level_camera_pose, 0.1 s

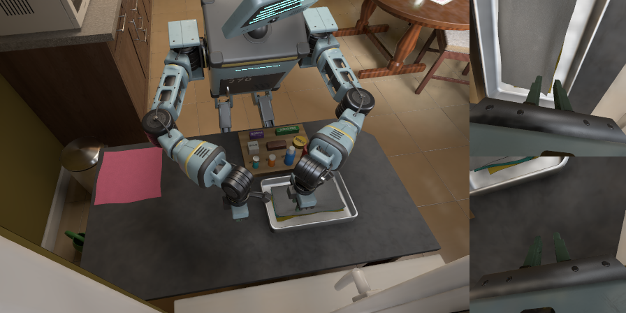R -2 846 369, 0 100 0, 16 0 -99, 24. L 201 846 403, 0 100 -1, 16 -1 -99, 24. Base. Camera 925, -1 81 58, 100 1 0
R500712342500600500516500401024 L550711351500600499516499401024 B500500500

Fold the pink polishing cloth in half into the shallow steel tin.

R499712342 L550711351500600499516499401023 B497467501
